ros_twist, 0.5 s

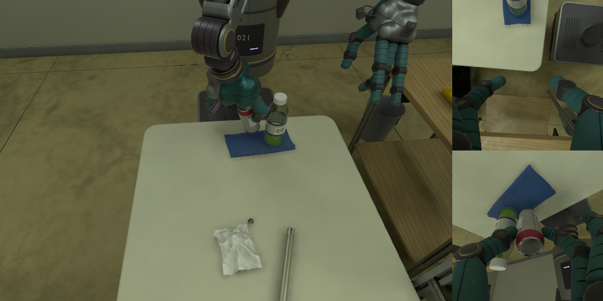R 652 -61 158, -32 28 -91, -65 -76 -1, 49, tips 0 -36 231, 37 125 232, 0 42 234, -37 125 232. L 580 306 240, 0 -26 -97, -100 -8 2, 97, tips 0 64 232, 37 -164 207, 0 -61 234, -37 -164 207. Camera 1347 -172 771, -66 4 -75, 7 100 -1

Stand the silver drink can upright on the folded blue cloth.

right_twist: {linear: {x: 0.002, y: 0.002, z: 0.003}, angular: {x: -0.35, y: -0.45, z: 0.00}}
right_gripper: {position: 0.034}
right_thumb: {thumb_x: 0.000, thumb_y: 0.000, thumb_z: 0.000}
right_index: {index_x: 0.000, index_y: 0.000, index_z: 0.000}
right_middle: {middle_x: 0.000, middle_y: 0.000, middle_z: 0.000}
right_ring: {ring_x: 0.000, ring_y: 0.000, ring_z: 0.000}
left_twist: {linear: {x: 0.000, y: 0.000, z: 0.000}, angular: {x: 0.00, y: 0.00, z: 0.00}}
left_gripper: {position: 0.097}
left_thumb: {thumb_x: 0.000, thumb_y: 0.000, thumb_z: 0.000}
left_index: {index_x: 0.000, index_y: 0.000, index_z: 0.000}
left_middle: {middle_x: 0.000, middle_y: 0.000, middle_z: 0.000}
left_ring: {ring_x: 0.000, ring_y: 0.000, ring_z: 0.000}
